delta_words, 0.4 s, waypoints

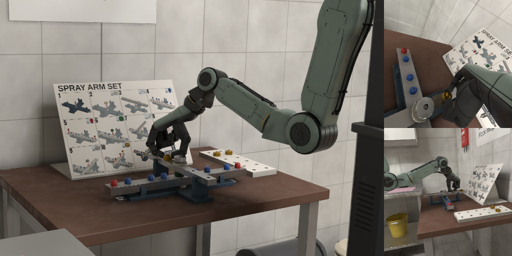R -58 412 1637, 0 100 -1, -94 0 34, 8, tips 17 36 129, 24 73 130, 8 53 77, -14 50 69. Base. Camera 487, 1 19 98, 100 -3 0

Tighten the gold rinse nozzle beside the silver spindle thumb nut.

R right 1 down 1 near 1 cw 5 close 8t508519490i503483491m500500500r500501498
